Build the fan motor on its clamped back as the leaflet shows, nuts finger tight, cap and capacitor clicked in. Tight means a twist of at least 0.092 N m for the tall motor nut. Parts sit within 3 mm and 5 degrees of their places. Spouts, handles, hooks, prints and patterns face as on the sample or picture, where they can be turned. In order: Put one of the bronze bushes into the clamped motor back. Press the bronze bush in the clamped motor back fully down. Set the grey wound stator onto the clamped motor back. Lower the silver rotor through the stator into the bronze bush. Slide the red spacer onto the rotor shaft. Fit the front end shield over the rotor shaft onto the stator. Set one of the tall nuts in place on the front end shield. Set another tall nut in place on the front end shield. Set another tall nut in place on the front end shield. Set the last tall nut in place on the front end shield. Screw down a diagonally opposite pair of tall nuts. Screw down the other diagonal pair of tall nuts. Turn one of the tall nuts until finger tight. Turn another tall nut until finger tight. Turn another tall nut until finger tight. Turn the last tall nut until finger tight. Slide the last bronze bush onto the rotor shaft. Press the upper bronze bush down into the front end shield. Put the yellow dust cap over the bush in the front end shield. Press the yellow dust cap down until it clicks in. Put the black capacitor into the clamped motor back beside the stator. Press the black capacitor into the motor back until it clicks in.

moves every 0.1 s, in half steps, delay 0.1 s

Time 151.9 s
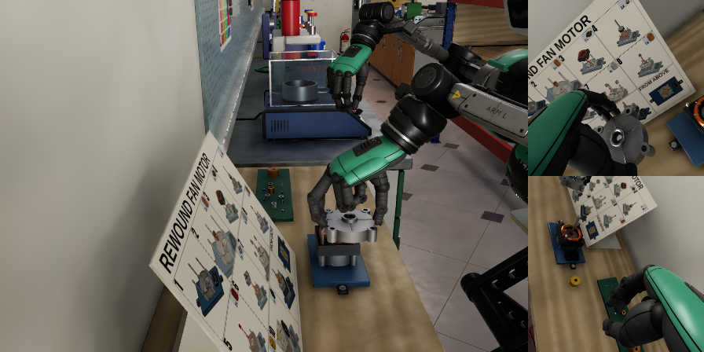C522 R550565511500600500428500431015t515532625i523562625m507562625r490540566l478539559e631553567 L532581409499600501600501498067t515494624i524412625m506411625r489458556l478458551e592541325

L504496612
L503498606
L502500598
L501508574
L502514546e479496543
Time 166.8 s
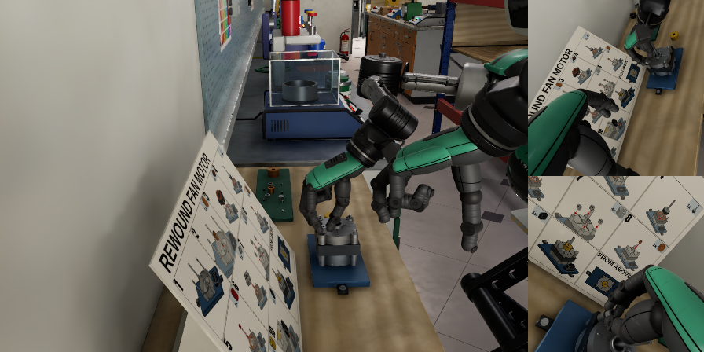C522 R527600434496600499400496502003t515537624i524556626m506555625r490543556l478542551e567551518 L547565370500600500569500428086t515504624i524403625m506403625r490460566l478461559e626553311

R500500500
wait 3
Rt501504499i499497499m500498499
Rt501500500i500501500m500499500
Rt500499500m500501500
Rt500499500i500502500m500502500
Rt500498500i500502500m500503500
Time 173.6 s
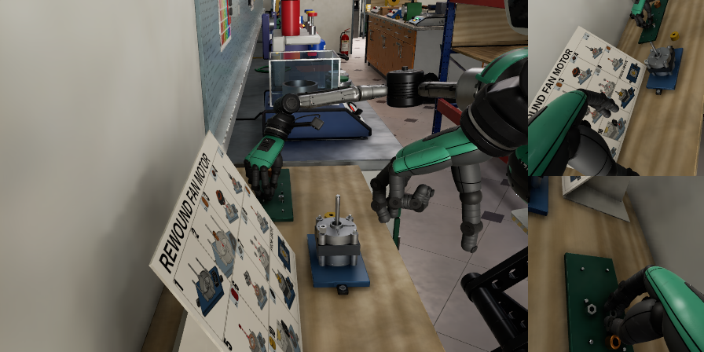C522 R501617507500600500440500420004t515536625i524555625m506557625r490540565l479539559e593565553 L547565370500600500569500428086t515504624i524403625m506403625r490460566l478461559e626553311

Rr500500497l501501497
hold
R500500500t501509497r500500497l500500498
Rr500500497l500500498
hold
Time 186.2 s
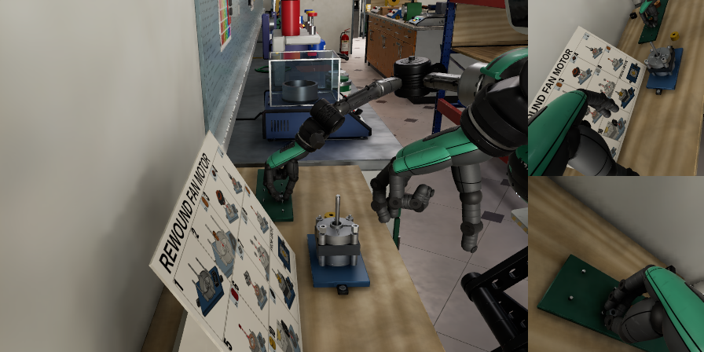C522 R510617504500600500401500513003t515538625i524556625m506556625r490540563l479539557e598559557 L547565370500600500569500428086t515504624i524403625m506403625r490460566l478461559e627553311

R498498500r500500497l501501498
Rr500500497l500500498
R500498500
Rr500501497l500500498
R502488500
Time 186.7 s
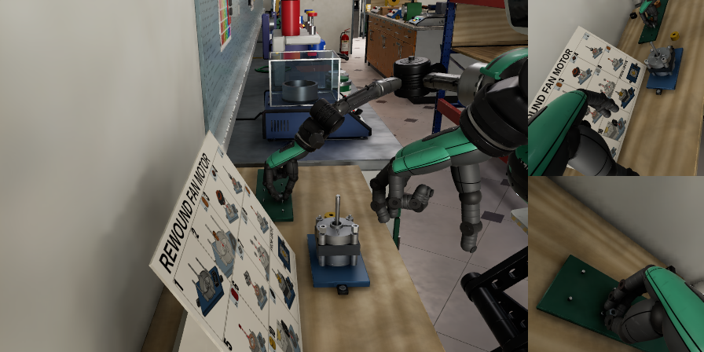C522 R510617504500600500401500513003t515538624i524556625m506556625r491540559l479540554e598559557 L547565370500600500569500428086t515504624i524403625m506403625r490460566l478461559e627553311

R500478500
R500474500r499501499l500501498
R500478500
R500486500
Rr500501499
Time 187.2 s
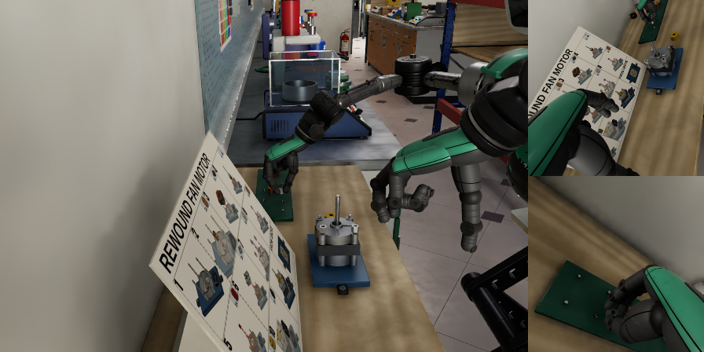C522 R510613504500600500401500513003t515538624i524556625m506556625r490542557l479541551e598558557 L547565370500600500569500428086t515504624i524403625m506403625r490460566l478461559e627553311

hold
hold
R517490472
R535482441
R543476424500500502500e480488488
R546476418e474486483
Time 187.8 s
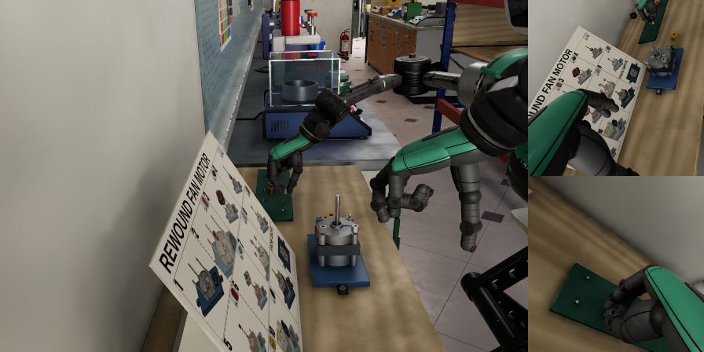C522 R512611500500600500401500513003t515538624i524556625m506556625r490542556l478541551e597557556 L547565370500600500569500428086t515504624i524403625m506403625r490460566l478461559e627553311

R548476417e469490480
R548476417500498500500e464490472
R548476415e460490469
R548474415t500508498i498494498r500501500e455486459
R550476415500500500500e454484457
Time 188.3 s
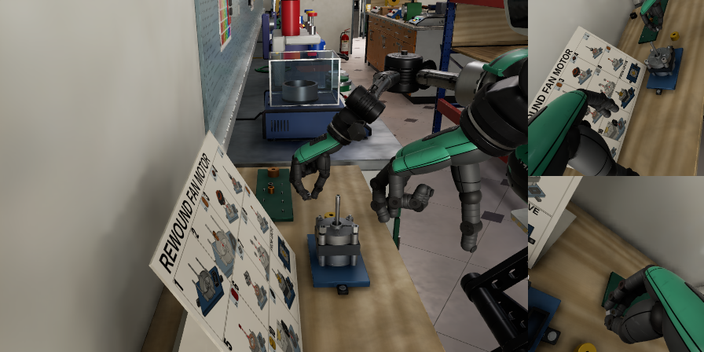C522 R526604476499600500401499513003t515538624i524556625m506556625r490542556l478541551e588554550 L547565370500600500569500428086t515504624i524403625m506403625r490460566l478461559e626553311

R548476415498500502500
R548478417t502510497i499496499m500497499
R546480422
R536488437
R525500457
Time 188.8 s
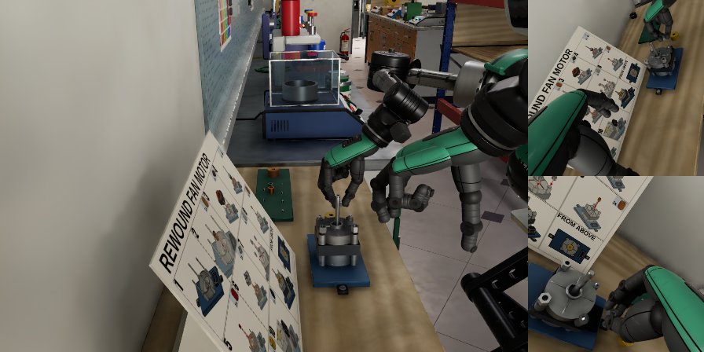C522 R538598454498600500401498513003t515538625i524557626m506556625r490543556l478541551e576551536 L547565370500600500569500428086t515504624i524403625m506403625r490460566l478461559e626553311

R511504478500500500500
hold
hold
hold
R502502500498498502500t500508497i499494498m500496498
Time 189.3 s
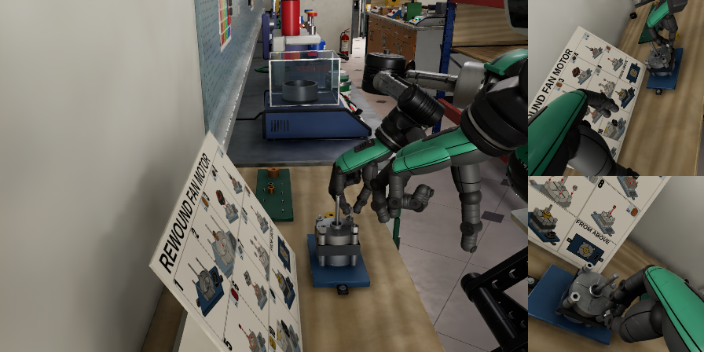C522 R542598448498600500401498513003t515539624i524557626m506556625r490543556l478541551e572551530 L547565370500600500569500428086t515504624i524403625m506403625r490460566l478461559e626553311

R502504500
R502504502498500502500
R500506502
R500506500e500496500
R500506500500506500500
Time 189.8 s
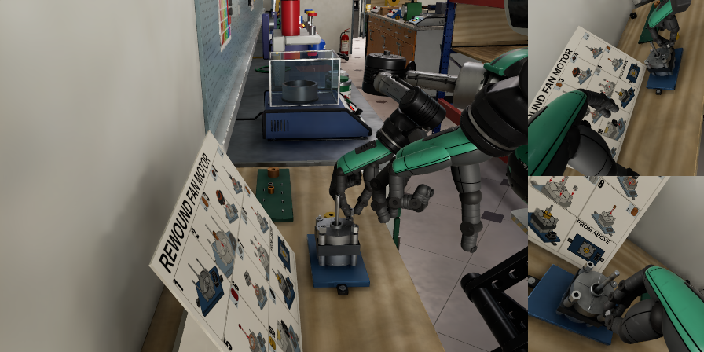C522 R542599448496600499401496512003t515538624i524556626m506556625r490543556l478541551e573551531 L547565370500600500569500428086t515504624i524403625m506403625r490460566l478461559e626553311

R500502500500532500500
R500500500500554500500e475488445
R500502500500540500500t501507498i499496498m500497499
R502500500500516500500t501506498m501498499r500500501l500500501
Ri499497499r500499501
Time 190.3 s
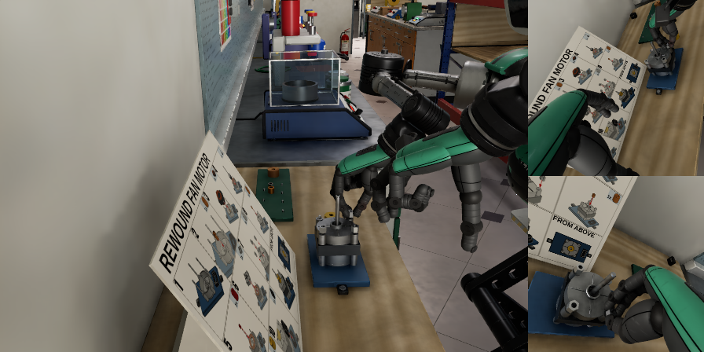C522 R542600448496600499407496537002t514539624i524556626m506556625r490543556l478541551e569549523 L547565370500600500569500428086t515504624i524403625m506403625r490460566l478461559e626553311

Rt502507498m500497499
Rt501505499
R500500500t500502500i500499500m500499500r500501500e500492500
Rt500499500i500500499m500501500e502482498
Rt500499500i500501500m500502500
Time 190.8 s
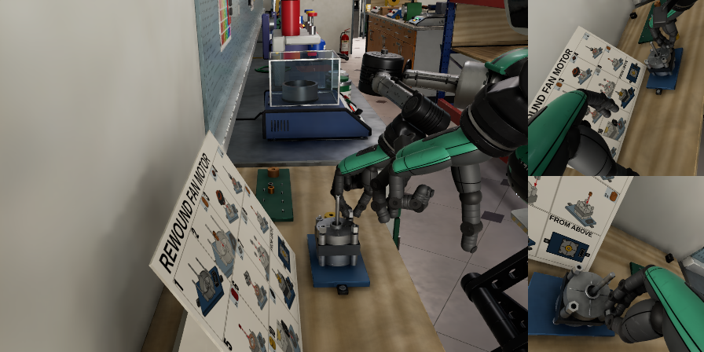C522 R542600448496600499408497539003t515539624i525557626m506557625r490542557l478541552e569549523 L547565370500600500569500428086t515504624i524403625m506403625r490460566l478461559e626553311

Rt500498500i500502500m500503500
Rt500498500i500503500m500503500
Rt500494500i500505500m500506500r500499501l500499501
Ri499505499r500498504l500498504
Ri499503500m500503500r499500504l500499503
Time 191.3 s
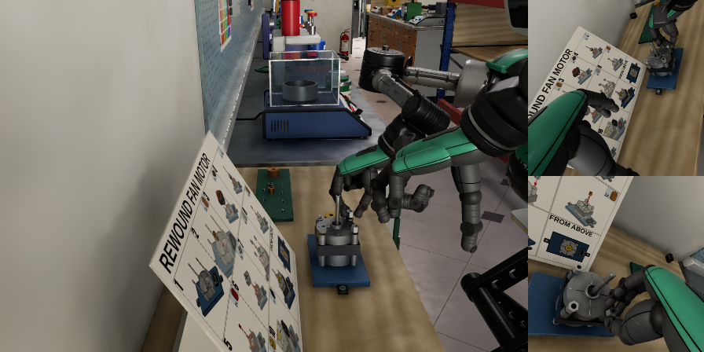C522 R542600448496600500408497539011t514535624i525561626m506561625r490543557l478541552e569547523 L547565370500600500569500428086t515504624i524403625m506403625r490460566l478461559e626553311

Rt500498500r500499506
Rr500499505l501500502
hold
R500496502e502486502
R497474508l500500502e509468505
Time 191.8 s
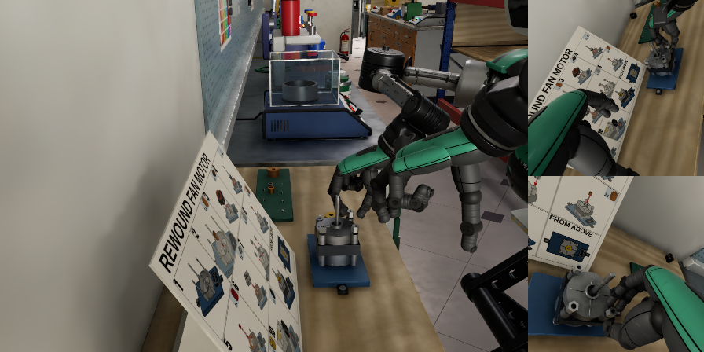C522 R542600448496600499408497539018t514531624i524564626m506564625r490541565l479540556e569547523 L547565370500600500569500428086t515504624i524403625m506403625r490460566l478461559e626553311

R492456517500502500500r500500501e516452514
R479468541500506500500l500500502e524464531
R468496567502512498500e526494547
R458510584500516498500l500500501e532508558
R453524593500518498500e534518562
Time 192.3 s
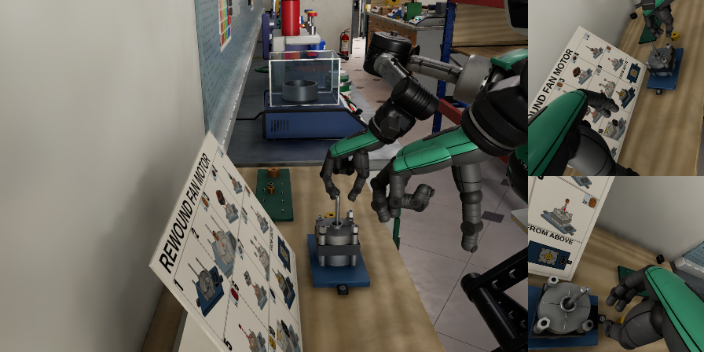C522 R538594454496600500409496542018t514531624i524564626m506564625r490541566l478540558e574540529 L547565370500600500569500428086t515504624i524403625m506403625r490460566l478461559e626553311

R452522595500518500500
R452522597500516500500
R454524595500516498500
R454522595502518498500
R454522595502518500500
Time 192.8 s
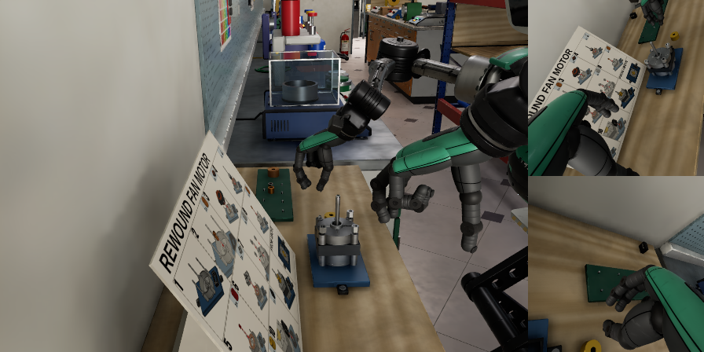C522 R526600479498600500417498556018t514531624i524564626m506564625r490541566l478540559e583545544 L547565370500600500569500428086t515504624i524403625m506403625r490460566l478461559e627553311

R454522595500516500500
R452522595500516500500
R454522595500518500500
R454522595500518500500
R455522590500516500500
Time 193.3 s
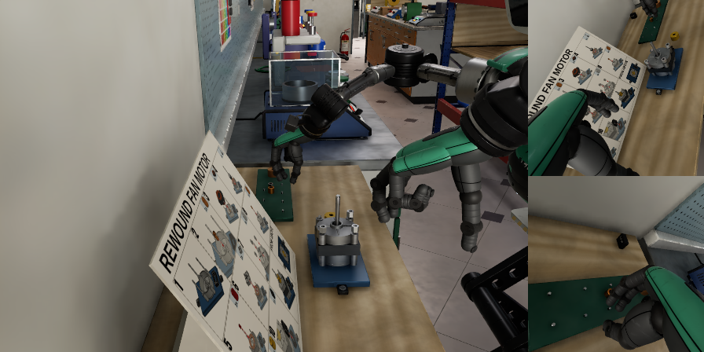C522 R512607507500600500428500570018t514531624i524564626m506564625r490541566l478540559e590550551 L547565370500600500569500428086t515504624i524403625m506403625r490460566l478461559e627553311

R465524571500512500500e502504504
R476524549500508500500
R487514524
hold
R502500500
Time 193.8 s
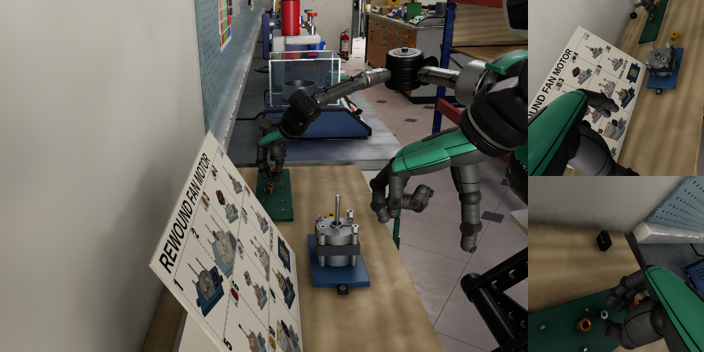C522 R504612524501600500435501576018t514531624i524564626m506564625r490541566l478540559e591552552 L547565370500600500569500428086t515504624i524403625m506403625r490460566l478461559e626554311

hold
hold
hold
R498510496500502500500
R495520495
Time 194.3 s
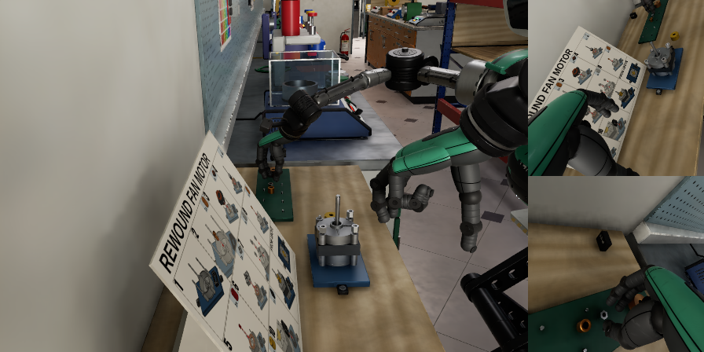C522 R504613524500600500436500576018t514531624i524564626m506564625r490541566l478540559e591552552 L547565370500600500569500428086t515504624i524403625m506403625r490460566l478461559e626554311

R496524497500502500500
R498522498
R500514500
hold
Rt501499500
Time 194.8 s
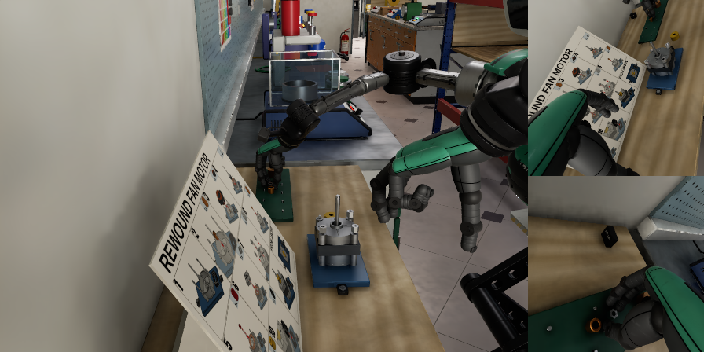C522 R503618523500600500436500577018t514531624i524564626m506564625r490541566l478540559e589554551 L547565370500600500569500428086t515504624i524403625m506403625r490460566l478461559e626554311

hold
Rt501502500i500497500m500497500
Rt500504500i500494500m500495500
R502500502
Rt500505500i500494500m500495500
Rt500504500i500494500m500495500
Rt500504500i500494500m500495500
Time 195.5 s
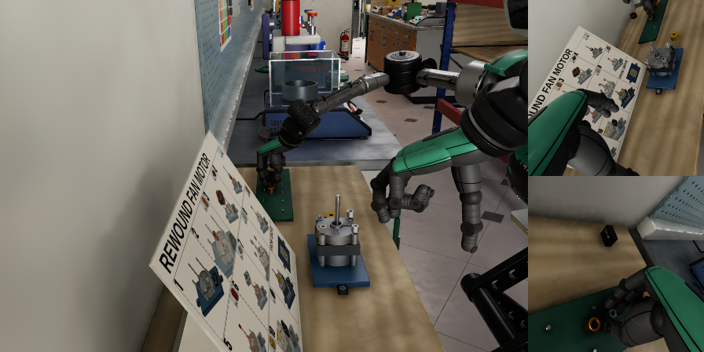C522 R503618523500600500436500577009t515534624i524558626m506559625r490541566l478540559e589554551 L547565370500600500569500428086t515504624i524403625m506403625r490460566l478461559e626554311

Rt500499500i499494500m500497500
Rt500505498i499497498m500499498r500500499
Rt501510497i498496498m500497498r500500497l501500498
R500500500i499498498
R500498500i499496498r500500497l501501497
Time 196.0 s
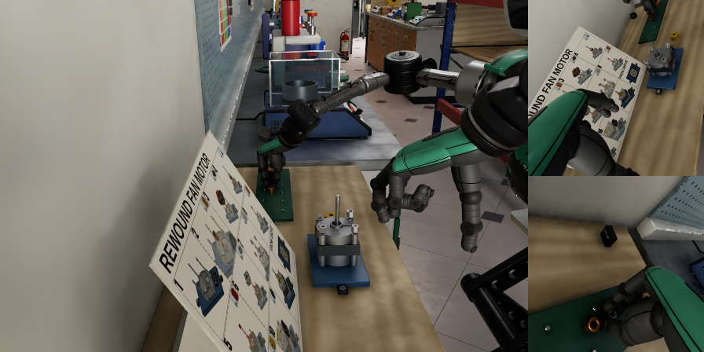C522 R503618523500600500436500577005t515535624i524554626m506556625r490541566l478540559e589554551 L547565370500600500569500428086t515504624i524403625m506403625r490460566l478461559e626554311

R500490500m500496498r500500497
R500480500m500495498l500500498
R500474500r500500497l500500498
R500474500
R500484500r500500497l500501498
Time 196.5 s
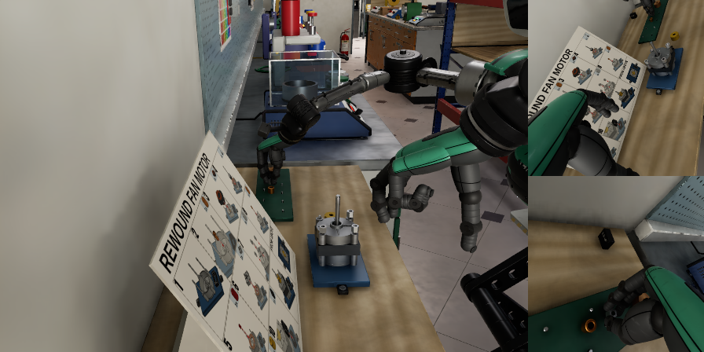C522 R503614523500600500436500577003t515537624i524554625m506556625r490541561l479540555e590553551 L547565370500600500569500428086t515504624i524403625m506403625r490460566l478461559e626554311

hold
Rr500501497l500501498
hold
R502496498
R503480490500496500500r499501499l500500499
R507466477500490500500
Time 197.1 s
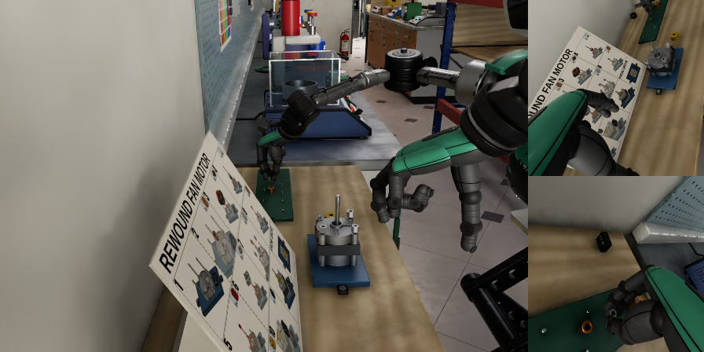C522 R503612523500600500436500577003t515537624i524554625m506556625r491541557l478542552e590553551 L547565370500600500569500428086t515504624i524403625m506403625r490460566l478461559e626554311

R514468454502478500500e504484501
R522478435502468500500e504486501
R524486422500464500500e500492498
R524488420500462500500e500494500
R526488420500462500500e498494498
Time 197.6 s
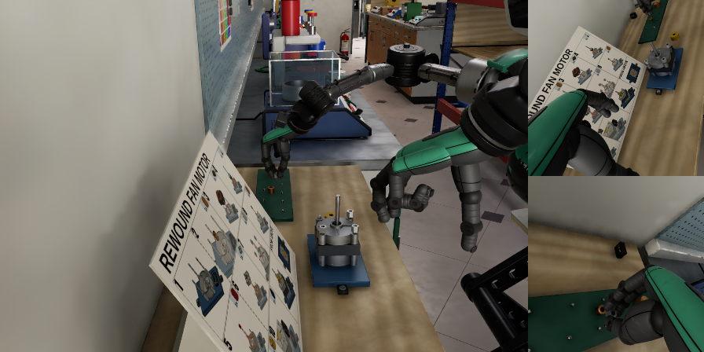C522 R507606510500600501421500562003t515537624i524554625m506556625r490542556l478541551e591550551 L547565370500600500569500428086t515504624i524403625m506403625r490460566l478461559e626553311

R526488418500462500500e491494491
R524484418500462500500
R526486420500462500500
R526486420500462500500
R526486420500462500500
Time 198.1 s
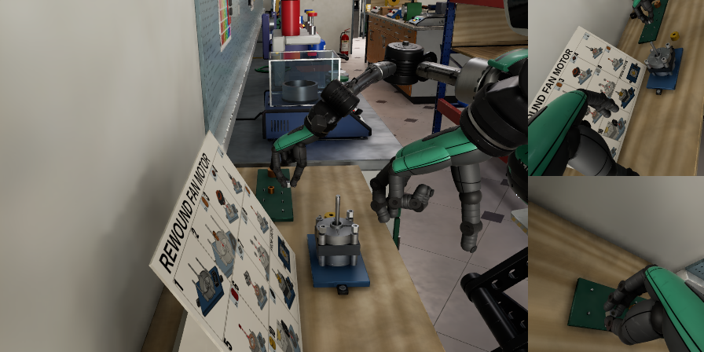C522 R514602488499600502405499530003t515537624i524554625m506556625r490542556l478541551e588548549 L547565370500600500569500428086t515504624i524403625m506403625r490460566l478461559e626553311

R524486420500464500500e484488484
R524486420500464500500e481486480
R526486420500462500500e479490474
R526486420500462500500e479494476
R526486420500462500500e479490474
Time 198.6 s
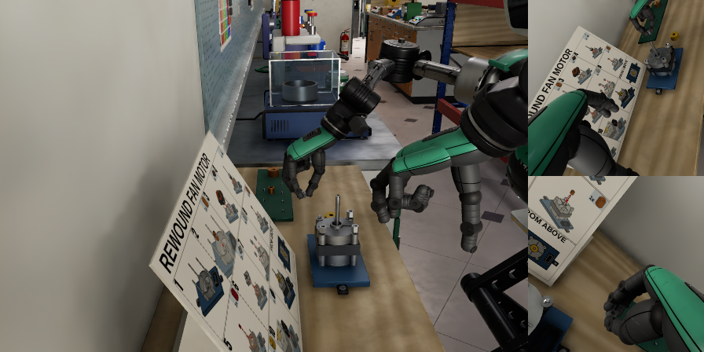C522 R520599469498600502400498499003t515537624i524554625m506556625r490542556l478541551e583546544 L547565370500600500569500428086t515504624i524403625m506403625r490460566l478461559e626553311

R524490422500464500500
R518496439500472502500
R513506460498482500500
R506506481498490500500
hold
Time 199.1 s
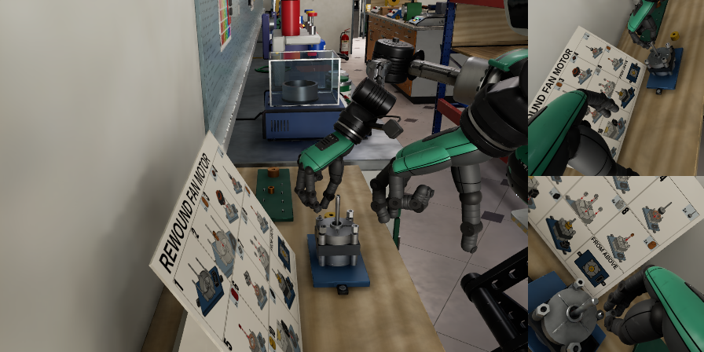C522 R526597449497600502405498468003t515537624i524554625m506556625r490542556l478541551e578545538 L547565370500600500569500428086t515504624i524403625m506403625r490460566l478461559e626553311

hold
hold
R502502500
R502506500
R502508500
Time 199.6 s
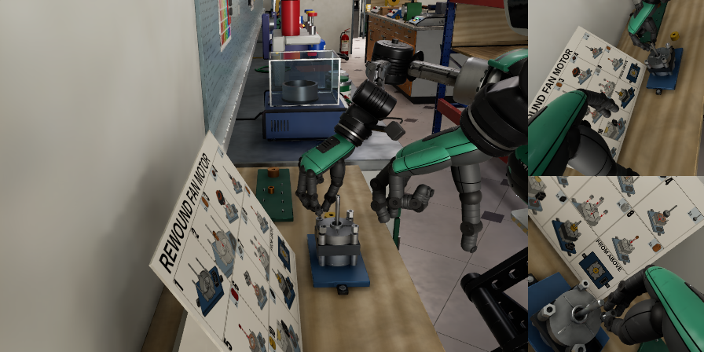C522 R527598448497600501406498466003t515537624i524554625m506556625r490542556l478541551e578545537 L547565370500600500569500428086t515504624i524403625m506403625r490460566l478461559e626553311

R502506500
R502506500502500500500
R500508500502506500500
R500506500500532500500
R500502500500554500500e477488463
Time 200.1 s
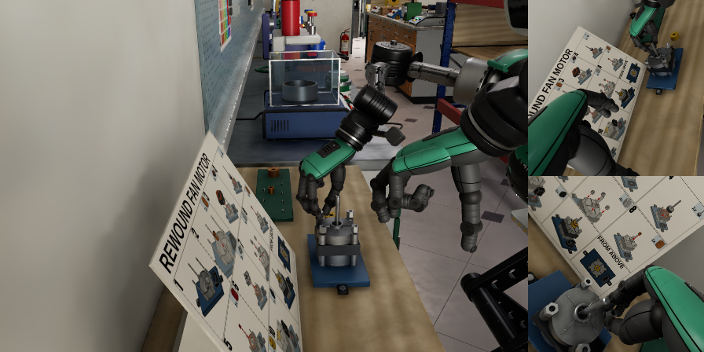C522 R527600448497600502404498470003t515537624i524554625m506556625r490542556l478541551e577546537 L547565370500600500569500428086t515504624i524403625m506403625r490460566l478461559e626553311

R500500500500540500500
R500500500500516500500
hold
hold
Rt502506498i499497499m500497498r500501499 L498506518502488498500t500497500i500503500m500503500
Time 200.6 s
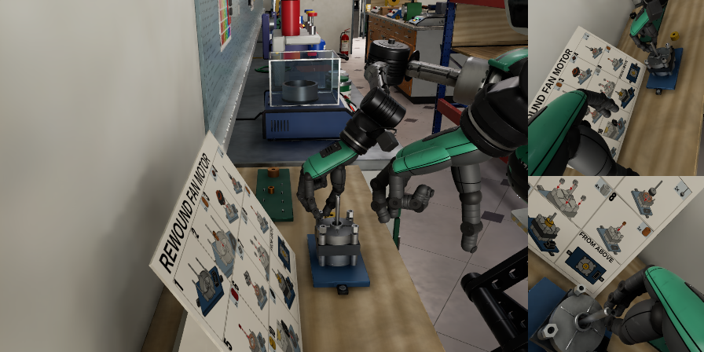C522 R527600448498600502400498493003t515537624i524555625m506556625r490542556l478541551e574544531 L547565370500600500569500428086t515504624i524403625m506403625r490460566l478461559e626553311

Rt501502500i500499500m500499500r500501500 L497514537504474498500t500492500i500508500m500508500
Rt500499500i500501500m500501500r500499500 L494520547504466498500t500488500i500512500m500512500
Rt500499500i500501500m500501500r500499500 L494522549504464498500t500489500i500511500m500512500
R500500500498492496500t500498500i500502500m500502500 L495518541504470498500t500489500i500512500m500512500
R500500500493486495500t500497500i500503500m500503500 L496512533502478500500t500489500i500512500m500512500
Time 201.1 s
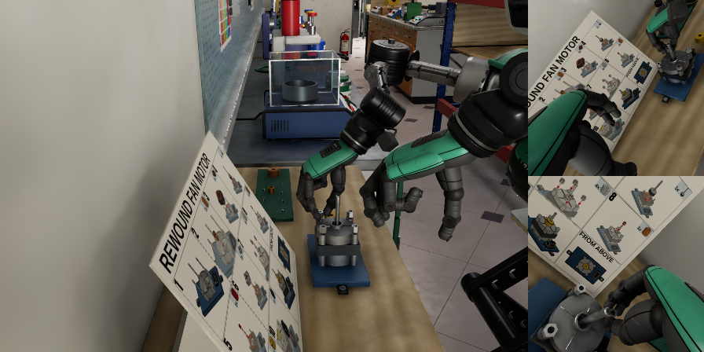C522 R527600448498600502400498493006t515536624i525556626m506557625r490542556l478541551e574544531 L546570380502600503585500447061t515492625i524416625m506415625r490460566l478461559e624552311

R498500502491482493500t500494500i500508500m500506500r500500502l500499501 L497510527502482500500t500490500i500512500m500512500
R498500502491482493500t500496500i499507500m500506500r500499504l501498503 L500512528502482500500t500490500i500512500m500512500
R498498502491476493500i499505500r500501505l501498505 L499516536504474498500t500490500i500512500m500512500
R500498502489468491500i499501500m500501500r500499506l500500504 L496520545506466497500t500490500i500506500m500505500
R499500504487466492500l500500502e512510515 L494522551506464499500t500494500m500502500e453476514
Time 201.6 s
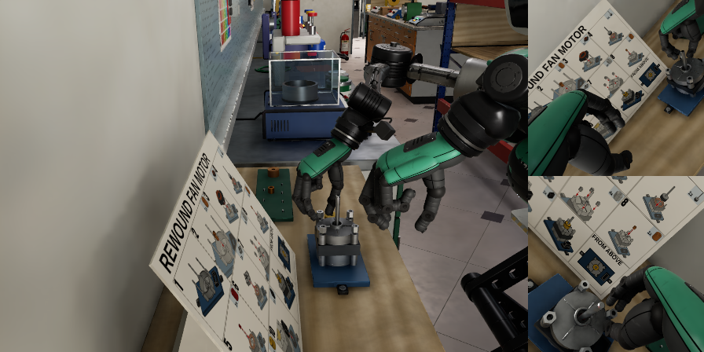C522 R527600448505600495404504473018t515531624i524564626m506564625r490541560l479539555e577547537 L545574389502600506594500467028t515477625i524434626m506434625r490460566l478461559e618551312

R497500504487466494500r500498503l500500502 L495522553504464499500t501488497i499508498m500507498r500500499l500500499
R499498504485464494500r500500502 L494520551504462499500t500499500i500502500m500503500r500500499l501500500
R498498502485462496500r500500502 L494522551506462499500t500493498i499504499m500503499
R498500502486446502500l500500502 L494522551506462499500t501482494i499508497m499507497r500500498l500499498
R498500502487430508500 L495522553506462501500t500499500i500499500m500501500r500500501l500500501
